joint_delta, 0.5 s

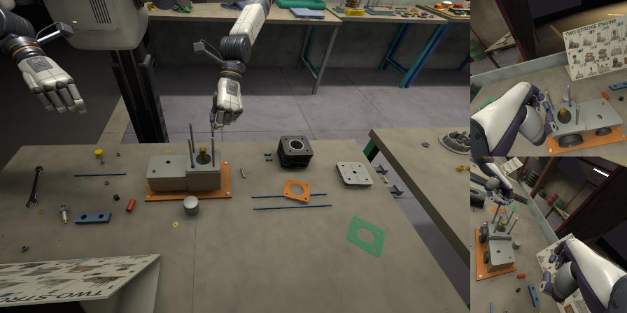R joints 79 29 -82 116 46 -58 50, 511 59 286, 18 19 -97, 68 68 26, 10, tips 18 30 106, 18 65 108, 6 44 74, -10 40 66, -22 39 59. L joints 32 95 -51 118 71 -27 53, 482 383 219, 11 -38 -92, -98 -17 -5, 1, tips 17 -34 106, 19 -56 108, 6 -45 63, -10 -42 57, -22 -42 51. Torso joints 730. Base. Camera 993 387 626, -69 9 -72, 8 100 5

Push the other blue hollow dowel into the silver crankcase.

R500499500499500500500499t500500500i500500500m500500500l500500500 L485483483488456522524499t500496498i501504498m500500500r500500500l501501500 B500500500
